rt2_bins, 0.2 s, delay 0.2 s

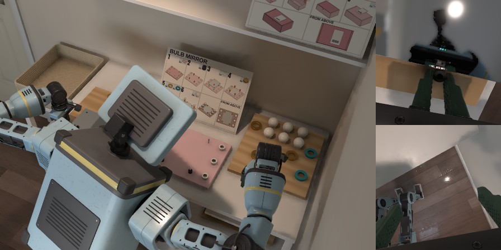R 365 -432 268, 0 0 -100, 0 -100 0, 110. L 257 509 28, 1 0 -100, -97 -24 -1, 17. Base. Camera -417 -737 1470, 53 42 -74, 64 -77 2

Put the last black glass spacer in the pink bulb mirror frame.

0 128 128 128 128 128 128 0 129 127 138 128 128 128 254 128 128 128
